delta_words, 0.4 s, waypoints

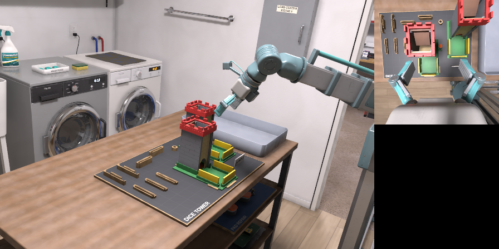R 163 371 1109, -42 86 30, 57 0 82, 96. Base. Camera 609, 4 36 93, 100 -10 0

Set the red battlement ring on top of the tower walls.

R right 5 up 1 away 1 tipaway 0 B500500500
